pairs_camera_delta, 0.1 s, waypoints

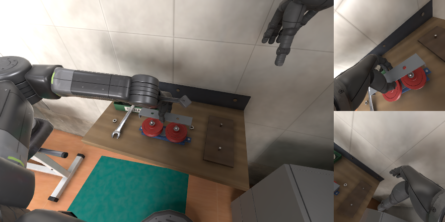R 251 -149 342, 2 68 73, 24 -71 66, 96, tips 15 -12 123, 21 106 124, 4 106 125, -13 107 122, -28 104 102. L -8 15 565, 2 68 73, -29 70 -65, 36, tips 15 -20 124, 24 -71 126, 6 -71 125, -10 -42 56, -22 -42 51. Base. Head 14 46. Camera 1417, -2 -68 -73

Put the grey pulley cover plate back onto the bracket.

R: position x=+0 y=+0 z=+0 rotation rx=-0.2 ry=+0.0 rz=+0.0 | L: position x=-5 y=+11 z=+4 grip=-15 thumb thumb_x=+1 thumb_y=-8 thumb_z=-2 index index_x=-1 index_y=+5 index_z=-1 middle middle_x=+0 middle_y=+2 middle_z=-1 ring ring_x=+0 ring_y=+1 ring_z=+1 little little_x=+1 little_y=+1 little_z=+1 | base forward=+0 left=+0 turn_left=+0.0
